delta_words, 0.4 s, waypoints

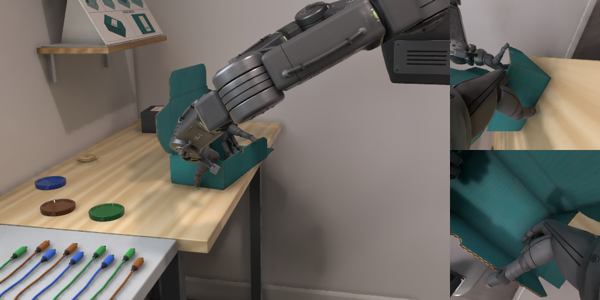R 42 408 1385, 61 74 -28, -67 67 32, 75, tips 39 -23 95, 18 64 105, 8 66 101, -8 63 105, -23 57 91. L -66 422 1215, -25 90 37, -53 19 -82, 27, tips 12 -19 105, 18 -58 105, 3 -58 105, -11 -59 102, -23 -61 92. Base. Camera 1221, -1 28 96, 100 3 0

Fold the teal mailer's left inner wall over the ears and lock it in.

R left 1 down 2 away 1 tipaway 0 open 1t501499500i500501500m500499500r501500500l500500500 L left 1 up 8 tipaway 1 tipleft 1 open 15t500506500i499493500m500492500r501492500l500492500 B500500500
